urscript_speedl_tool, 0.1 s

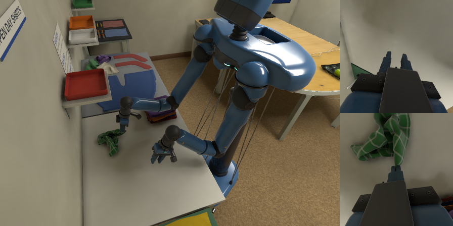R -279 953 860, -23 97 -6, -25 0 97, 2. L -48 913 607, -37 93 -7, 87 37 31, 30. Base. Camera 1023, 2 68 73, 100 -3 0

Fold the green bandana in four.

speedl(in_tool([-0.103, -0.073, -0.046, 0.04, -0.14, -0.19]), a=5) # right
rq_move(255) # right
speedl(in_tool([0.000, 0.000, 0.000, 0.00, 0.00, 0.00]), a=5) # left
rq_move(174) # left
set_base([0.000, 0.000, 0.00])
